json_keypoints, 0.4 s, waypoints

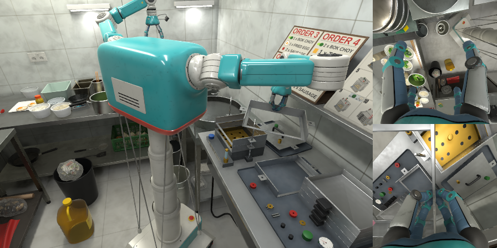R 376 -399 304, -4 6 -100, 89 -46 -6, 2, tips 0 -8 122, 7 0 123, 0 7 123, -8 0 123. L 396 415 536, 0 0 -100, 0 -100 0, 126, tips 0 73 123, 73 0 123, 0 -73 123, -73 0 123. Base. Camera -541 -649 746, 65 56 -52, 65 -76 -2
{"right": {"points": [380.3, -406.0, 423.3, 366.0, -393.8, 304.3, 385.6, -403.9, 302.9], "thumb": [0.0, -8.1, 122.4], "index": [7.1, 0.0, 123.1], "middle": [0.0, 7.4, 122.7], "ring": [-8.5, 0.0, 122.7]}, "left": {"points": [396.3, 415.1, 656.2, 396.5, 342.1, 536.2, 396.5, 488.2, 536.3], "thumb": [0.0, 72.7, 123.1], "index": [72.8, 0.0, 123.1], "middle": [0.0, -72.8, 123.1], "ring": [-72.8, 0.0, 123.1]}, "base": [0.0, 0.0, 0.000]}

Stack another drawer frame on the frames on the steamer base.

{"right": {"points": [433.3, -332.8, 435.6, 424.6, -321.9, 316.0, 434.9, -339.1, 315.3], "thumb": [0.0, 21.6, 96.9], "index": [-32.9, -1.0, 81.1], "middle": [0.0, -30.6, 80.7], "ring": [30.5, -1.0, 81.7]}, "left": {"points": [396.5, 415.6, 656.0, 396.7, 342.6, 536.0, 396.7, 488.7, 536.1]}}
